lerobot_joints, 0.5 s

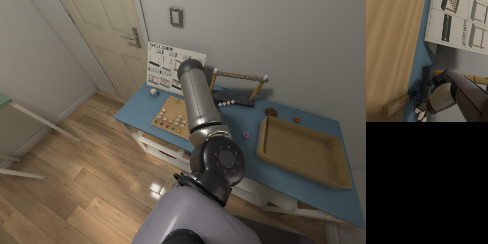R joints 105 42 -33 92 22 33 -30, 243 -637 831, -42 -47 -77, 71 -70 4, 17, tips 13 19 105, 13 60 106, 6 37 62, -8 34 55. Torso joints 832. Base. Head -55 58. Camera 90 -60 1490, 30 -43 -85, -82 -57 0
{"j1.pos": 105.1, "j2.pos": 41.9, "j3.pos": -33.4, "j4.pos": 91.8, "j5.pos": 22.2, "j6.pos": 33.3, "j7.pos": -30.3, "grip.pos": 21, "thumb_x.pos": 12.8, "thumb_y.pos": 18.7, "thumb_z.pos": 104.6, "index_x.pos": 13.1, "index_y.pos": 59.8, "index_z.pos": 105.9, "middle_x.pos": 5.7, "middle_y.pos": 36.5, "middle_z.pos": 61.9, "ring_x.pos": -8.1, "ring_y.pos": 34.0, "ring_z.pos": 55.3, "t1.pos": 832.1, "forward.pos": 0.0, "left.pos": 0.0, "turn_left.pos": 0.0, "pan.pos": -55.0, "tilt.pos": 57.9}

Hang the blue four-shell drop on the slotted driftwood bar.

{"j1.pos": 100.4, "j2.pos": 45.0, "j3.pos": -30.2, "j4.pos": 87.4, "j5.pos": 21.0, "j6.pos": 33.5, "j7.pos": -29.9, "grip.pos": 21, "thumb_x.pos": 13.0, "thumb_y.pos": 18.7, "thumb_z.pos": 104.6, "index_x.pos": 13.0, "index_y.pos": 59.6, "index_z.pos": 105.9, "middle_x.pos": 5.7, "middle_y.pos": 36.5, "middle_z.pos": 61.6, "ring_x.pos": -8.1, "ring_y.pos": 34.0, "ring_z.pos": 54.9, "t1.pos": 832.2, "forward.pos": -0.2, "left.pos": 0.0, "turn_left.pos": 0.0, "pan.pos": -55.0, "tilt.pos": 57.9}
